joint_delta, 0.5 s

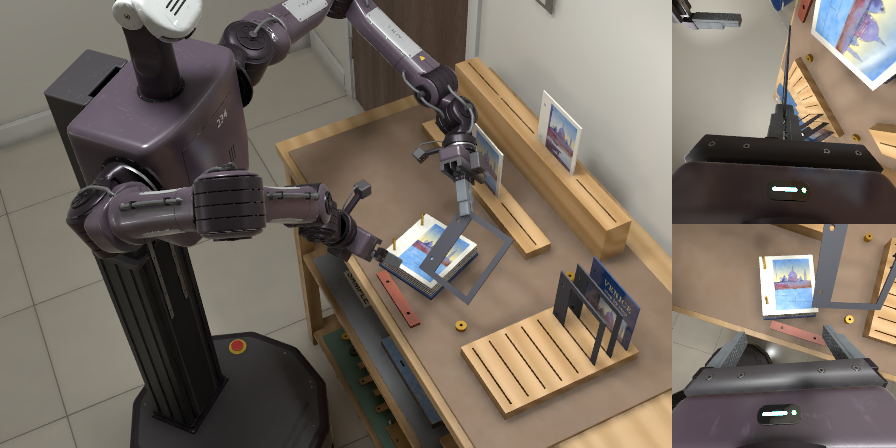R joints 123 6 -132 122 -18 -14 -56, 384 102 153, 25 51 -83, 94 -31 9, 110. L joints 62 81 -89 101 -10 37 120, 523 243 172, 41 -84 -36, 31 50 -81, 2. Torso joints 763. Base. Camera 874 -925 1498, -32 59 -74, 90 42 -6

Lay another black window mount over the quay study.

R499500499499500501499500 L323542460455825658729498 B500500500
